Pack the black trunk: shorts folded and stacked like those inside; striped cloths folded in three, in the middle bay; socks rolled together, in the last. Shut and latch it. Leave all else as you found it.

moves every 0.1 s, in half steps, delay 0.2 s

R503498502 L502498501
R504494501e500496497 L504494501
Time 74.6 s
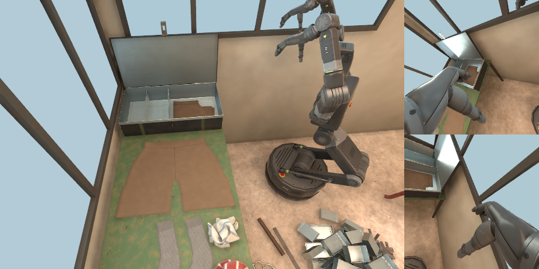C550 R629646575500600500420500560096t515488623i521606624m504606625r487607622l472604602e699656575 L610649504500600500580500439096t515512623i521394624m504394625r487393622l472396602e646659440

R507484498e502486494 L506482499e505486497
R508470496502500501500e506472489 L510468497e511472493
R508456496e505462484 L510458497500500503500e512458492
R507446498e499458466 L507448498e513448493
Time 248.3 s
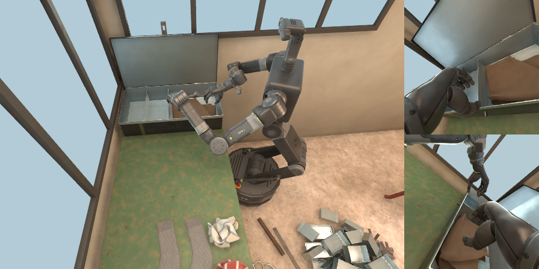C550 R513728504469595495406469486044t515517624i521576625m504577625r488577621l472579610e556721583 L460726492492598519539520410044t515483624i521424626m504424625r488423621l472421609e520725419

B512512563
B513514569
B514515575
B515516580
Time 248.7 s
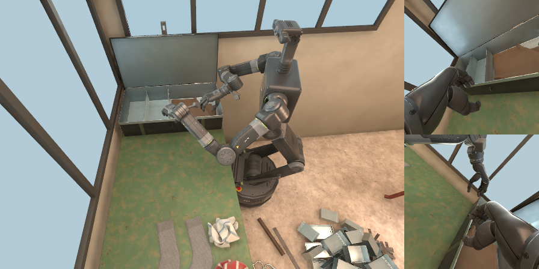C550 R508728485470595490410469471044t515517624i521576625m504577625r488577621l472579610e539721572 L457726465489598517553520418044t515483624i521424626m504424625r488423621l472421609e527724404

B515516582
B516517583
B516517582
B515516580
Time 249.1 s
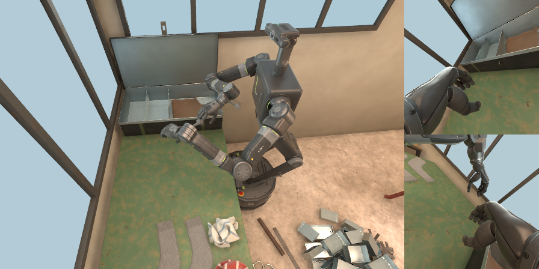C550 R506728458473595484419469451044t515517624i521576625m504577625r488577621l472579610e517721550 L461726427485598514570520432044t515483624i521424626m504424625r488423621l472421609e543724384

B514515576
B513514569
B512513562
B511511555
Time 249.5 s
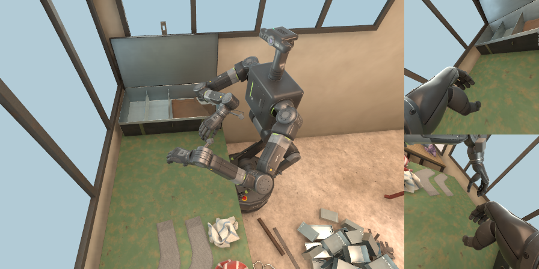C550 R510728431477595478431469434044t515517624i521576625m504577625r488577621l472579610e500721523 L473726391482598511584521449044t515483624i521424626m504424625r488423621l472421609e563724368

B509509544
B507506534
B504504522
B502502511
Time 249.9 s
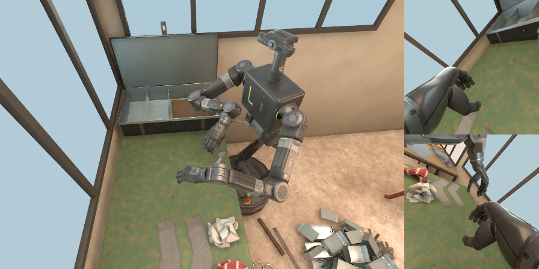C550 R515728414481595475442469425044t515517624i521576625m504577625r488577621l472579610e492721502 L486726369481598508590521462044t515483624i521424626m504424625r488423621l472421609e579724359

hold
hold
hold
hold
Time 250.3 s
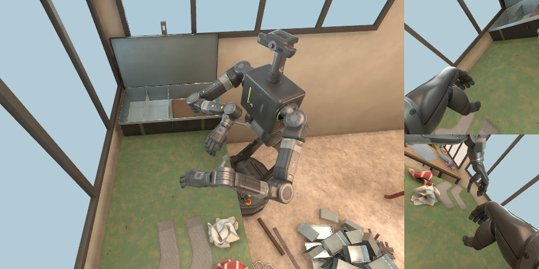C550 R517728412482595475444469423044t515517624i521576625m504577625r488577621l472579610e490721497 L488726366481598507591521465044t515483624i521424626m504424625r488423621l472421609e583724357

R502498501
hold
hold
L506498499500492500500t500504500i500496500m500496500r500496500l500496500
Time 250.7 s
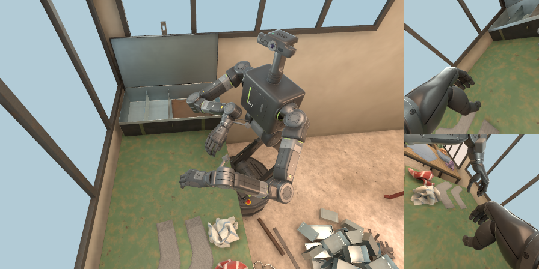C550 R517728411482595475444469423044t515517624i521576625m504577625r488577621l472579610e490721497 L488726366481598507591520465044t515483624i521424626m504424625r488423621l472421609e583724357

L511498493500484500500
L518496484500476500500
L523496480500470497500
L526498480500466497500
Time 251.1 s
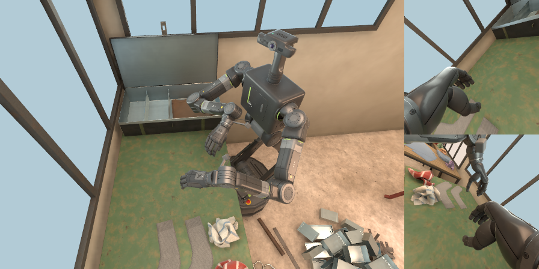C550 R517728412482595475444469423044t515517624i521576625m504577625r488577621l472579610e490721497 L489726364480598506594521472051t515486624i521420626m504420625r488420621l472417609e585725357

L526500480500464497500
L525498479501464498500
L526496477501464498500
L525498479500464497500
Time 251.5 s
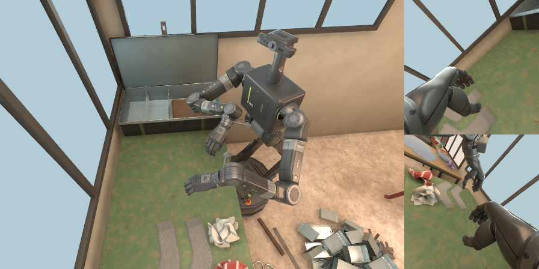C550 R517728412482595475444469423044t515517624i521576625m504577625r488577621l472579610e490721497 L495726359481598502598519495052t515486624i521420626m504420625r488419621l472417609e591726355

L525498479500464497500
L525498479500464497500
L525496479500464497500
L525498479500464497500
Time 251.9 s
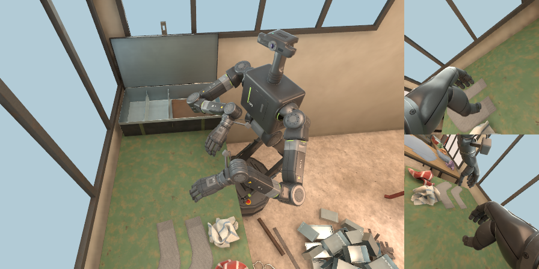C550 R517728412482595475444469423044t515517624i521576625m504577625r488577621l472579610e490721497 L500726354482598498596518521052t515486624i521420626m504420625r488419621l472417609e595726354

L523498477500464497500
L523498477500466497500
L525498479500466497500
L525498479501466498500
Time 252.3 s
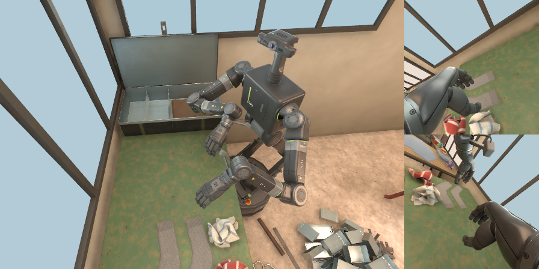C550 R517728412482595475444469423044t515517624i521576625m504577625r488577621l472579610e490722497 L505726349485599494588516545052t515486624i521420626m504420625r488419621l472417609e598726354

L525496479501464498500
L523496477500464497500
L521498481500466497500
L518498484500472497500
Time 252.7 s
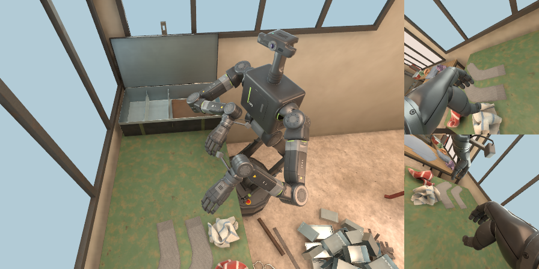C550 R517728412482595475444469423044t515517624i521576625m504577625r488577621l472579610e490722497 L510726343488599491574515565052t515486624i521420626m504420625r488419621l472417609e598726354

L514498488498480499500
L509496495498488499500
hold
hold
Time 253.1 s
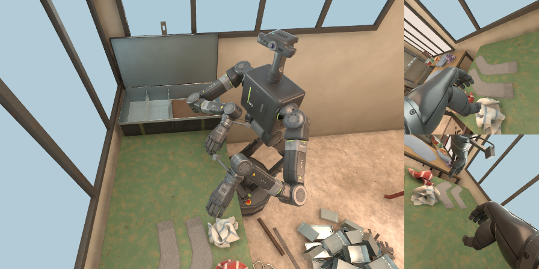C550 R517728412482595475444469423044t515517624i521576625m504577625r488577621l472579610e490721497 L513726340491599489562514578052t515486624i521420626m504420625r488419621l472417609e597725354

hold
L511508509t500494500i500505500m500505500r500505500l500506500
L526518513m500510500
L539532518501500498500t500495500i500505500m500505500r500505500l500506500
L549542521t500496500i500506500m500505500r500505500l500505500
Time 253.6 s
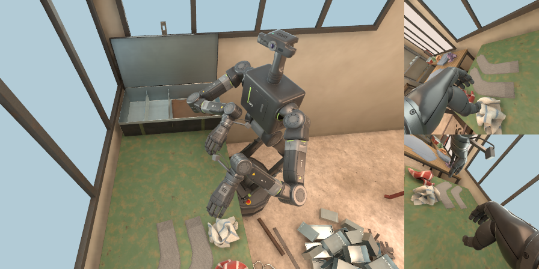C550 R517728412482595475444469423044t515517624i521576625m504577625r488577621l472579610e490721497 L514726340492599489561514578049t515485624i521421626m504421625r488420621l472419609e597726354

L551550523504500498500t500496500r500505500
L547552522t500499500i500501500m499500500
L542554521502498497500t500493499i500504499m500502500
L542556518t500499500i500501500m500501500
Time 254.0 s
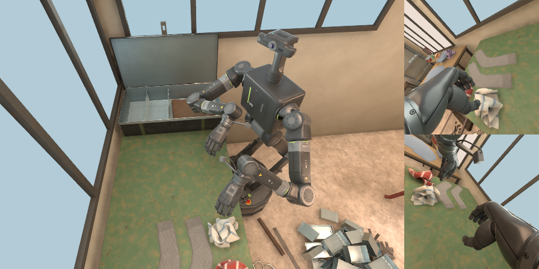C550 R517728412482595475444469423044t515517624i521576625m504577625r488577621l472579610e490722497 L523735344492599490561512578035t515479624i521429626m504429625r488428621l472426609e609729355

L536556516501500498500t500496500i500503500
L533556513504500498500t500502500i500499500
L530558511
L525560510502498497500
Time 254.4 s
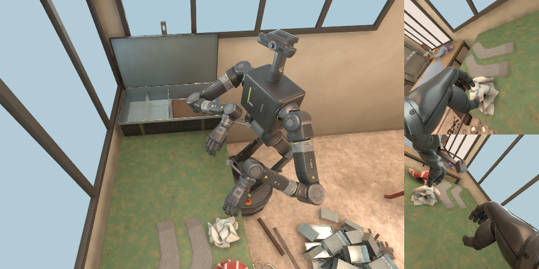C550 R517728412482595475444469423044t515517624i521576625m504577625r488577621l472579610e490722497 L531747347494599491560511579030t515475624i521431625m504430625r488429621l472427609e621731357

L522562507
L518562507e534504515
L515564504
L513564503
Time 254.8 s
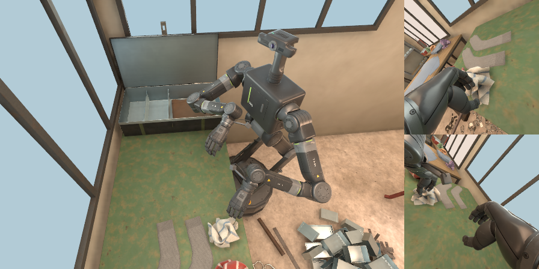C550 R517728412482595475444469423044t515517624i521576625m504577625r488577621l472579610e490722497 L537760349495600493560508580032t515477624i521430625m504430625r488429621l472427609e630733361

L509556505
L505540504
L500520503
hold
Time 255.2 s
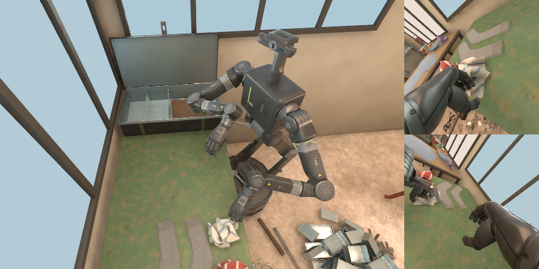C550 R517728412482595475444469423044t515517624i521576625m504577625r488577621l472579610e490721497 L540773349495600493560508580032t515477624i521430625m504430625r488429621l472427609e635735364

hold
hold
L502500504
L505502507
L507504511
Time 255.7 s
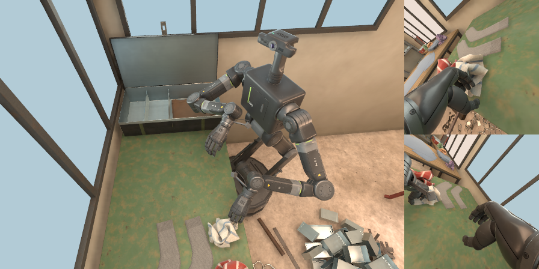C550 R517728412481595475444469423044t515517624i521576625m504577625r488577621l472579610e490721497 L540775349495600493560508580032t515477624i521430625m504430625r488429621l472427609e636736365

L508506512
L507508511
L505510509
L502510507
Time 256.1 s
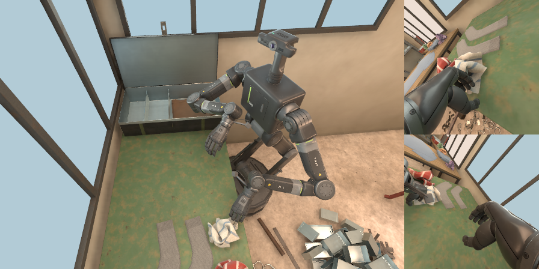C550 R517728412481595475444469423044t515517624i521576625m504577625r488577621l472579610e490721497 L541777351495600493560508580032t515477624i521430625m504430625r488429621l472427609e637736366

L502512504
L500512500
L498514499
L495512496
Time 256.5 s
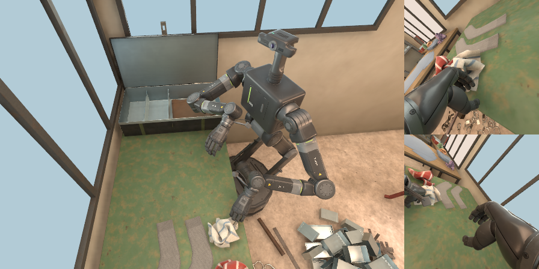C550 R517728412481595475444469423044t515517624i521576625m504577625r488577621l472579610e490721497 L542779352495600493560508580032t515477624i521430625m504430625r488429621l472427609e638737367

L492508494
L491504493
L492504491
L494504495
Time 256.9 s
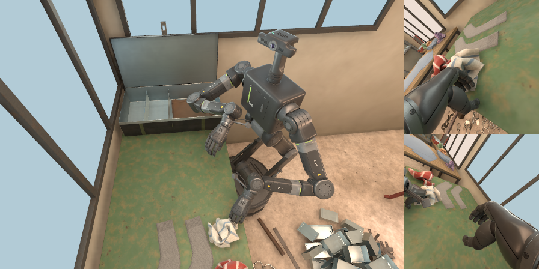C550 R517728412481595475444469423044t515517624i521576625m504577625r488577621l472579610e490721497 L541782350495600493560508580032t515477624i521430625m504430625r488429621l472427609e638738368

L497506498
Lt500498500
hold
L500506500t501497501
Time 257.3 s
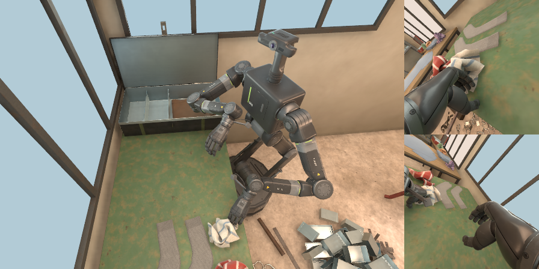C550 R517728412481595475444468423044t515517624i521576625m504577625r488577621l472579610e490721497 L540782349495600494560508579034t515478624i521430625m504430625r488429621l472427609e636738368

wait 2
L498508496505500497500t501497500
L495508493509500492500
L495508493508500493500
L497506498t501496499
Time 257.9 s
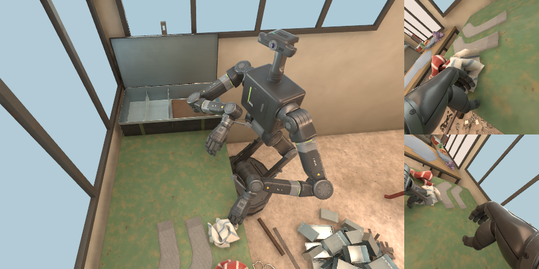C550 R517728412481595475444468423044t515517624i521576625m504577625r488577621l472579610e490721497 L540782349497600497560505580033t515478625i521430625m504430625r488429621l472427609e636738367

Lt501495499
hold
Lm500499500
Lt500493499i500504500m500504500r500505500l500505500
L497504498t500494500
L495504496i500504500m500504500r500505500l500505500
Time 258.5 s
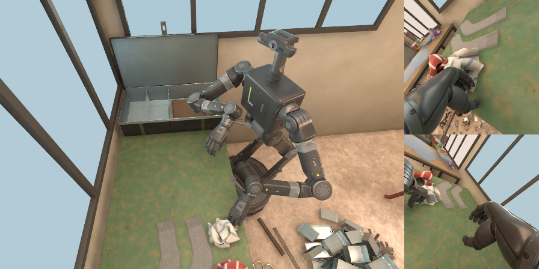C550 R517728412481595475444469423044t515517624i521576625m504577625r488577621l472579610e490721497 L540783349499600499561501580032t515477624i521430625m504430625r488429621l472427609e634738366

L495504496t500496500i500504500m500504500r500505500l500505500
L498504496t500495500i500504500m500504500r500505500l500505500
L497504495497498500500t500494499i500504500m500504500r500505500l500505500
L497504495t500493499i500504500m500504500r500505500l500505500
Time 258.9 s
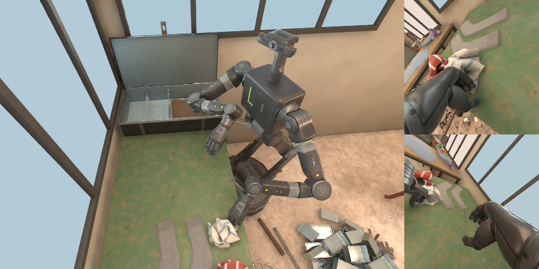C550 R517728412481595475444469423044t515517624i521576625m504577625r488577621l472579610e490721497 L539782348499600499561502580024t515474625i521435625m504435625r488436621l472433609e634738366

L495504496t500494499i500504500m500504500r500505500l500504500
L497504495497500500500t500495500i500504500m500504500r500505500l500504500
L497504495t500495500i500504500m500504500r500505500l500504500
L497504495t500495500i500504500m500504500r500505500l500504500
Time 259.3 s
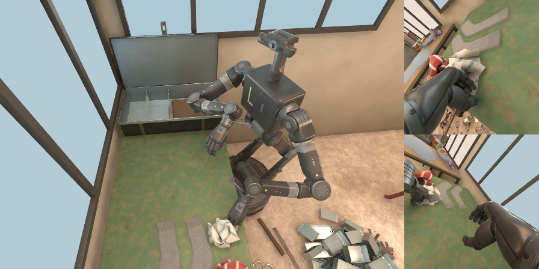C550 R517728412481595475444469423044t515517624i521576625m504577625r488577621l472579610e490721497 L538782347498600498560502580014t515469624i521440625m504441625r488442622l472440609e633738366

L497504495497500500500t500493499i500504500m500504500r500505500l500505500
Lt500493499i500505500m500504500r500505500l500505500
L498504499499500502500t500493499i500505500m500504500r500505500l500505500
Lt500494500i500505500m500505500r500503500l500504500
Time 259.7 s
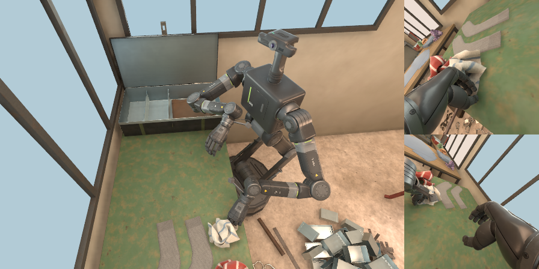C550 R517728412481595475444469423044t515517624i521576625m504577625r488577621l472579610e490721497 L538782346498600497560504580006t515466625i521445625m504446625r488448622l472445609e633738366

L499504502t500495500i500505499m500505500l500503500
Lt500494500
Lt500493500
Lt501492499
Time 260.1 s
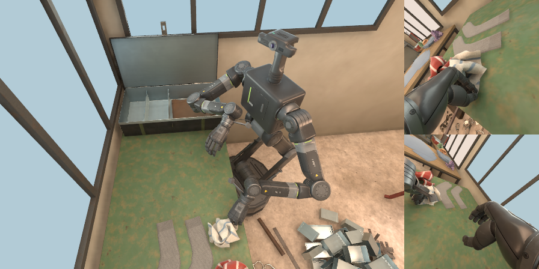C550 R517728412481595475444469423044t515517624i521576625m504577625r488577621l472579610e490721497 L537782346497600497560504580000t515461625i521450625m504451625r488453622l472450609e633739366

Lt502489496i499506498m500503499
Lt503473489i498515494m501507497
Lt505460479i497522489m501510494
Lt506459478i497524488m501510494
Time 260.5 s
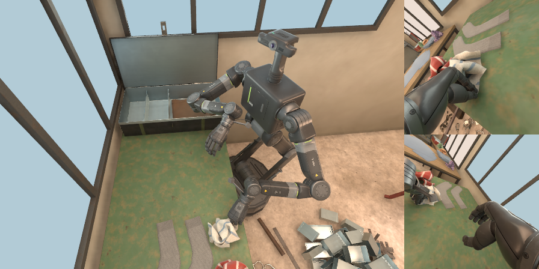C550 R517728412481595475444469423044t515517624i521576625m504577625r488577621l472579610e490721497 L537782346497600497560504580000t514459626i521450626m504453626r488453622l472451609e633739366

Lt506460478
hold
hold
hold
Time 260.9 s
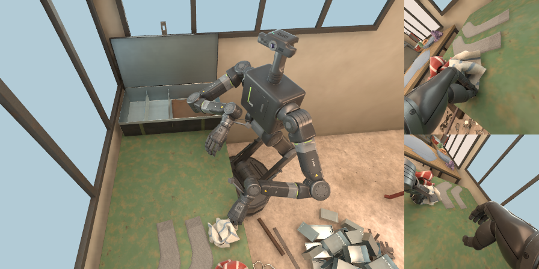C550 R517728412481595475444469423044t515517624i521576625m504577625r488577621l472579610e490721497 L537783346497600497560504580000t514453624i522451625m503455625r488453622l472451609e633739366

L501502506
L498502512500498500500
L497502520500496500500
L494502526501496498500
L492502529501496498500
L492502529501496498500
